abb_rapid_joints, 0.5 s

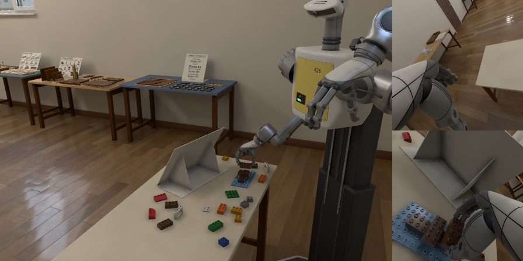R joints -53 31 -11 111 -30 -37 85, 145 -473 84, 0 0 -100, 75 -67 1, 58, tips 12 13 134, 26 87 136, 7 87 135, -11 46 60. L joints -3 83 48 139 93 -99 44, 401 451 666, 0 0 -100, -100 0 0, 104, tips 9 10 133, 25 -112 135, 6 -113 135, -11 -113 131. Torso joints 904. Base. Camera 940 1059 917, -29 -89 -34, -95 32 -2
T_ROB_R: MoveAbsJ [-53.2,31.3,-11.4,111.4,-29.6,-37.0,84.7], vmax, fine, tool0;
T_ROB_R: g_MoveTo 57.8;
T_ROB_R: Set_thumb [12.5,13.3,134.0];
T_ROB_R: Set_index [25.9,87.1,135.5];
T_ROB_R: Set_middle [6.9,87.4,135.4];
T_ROB_R: Set_ring [-10.8,46.3,60.2];
T_ROB_L: MoveAbsJ [-3.0,82.8,47.9,139.3,92.7,-98.8,44.0], vmax, fine, tool0;
T_ROB_L: g_MoveTo 103.7;
T_ROB_L: Set_thumb [8.8,10.0,133.1];
T_ROB_L: Set_index [24.9,-112.4,134.9];
T_ROB_L: Set_middle [6.5,-112.6,135.3];
T_ROB_L: Set_ring [-11.3,-113.2,131.3];
Set_torso [904.2];
Set_base [0.0,0.0,0.0];

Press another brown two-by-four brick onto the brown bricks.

T_ROB_R: MoveAbsJ [-52.9,30.9,-11.5,110.8,-29.9,-36.7,84.6], vmax, fine, tool0;
T_ROB_R: g_MoveTo 43.1;
T_ROB_R: Set_thumb [13.5,41.3,129.0];
T_ROB_R: Set_index [24.5,73.2,134.3];
T_ROB_R: Set_middle [6.4,73.6,132.5];
T_ROB_R: Set_ring [-10.8,45.9,60.3];
Set_base [0.1,0.1,0.0];
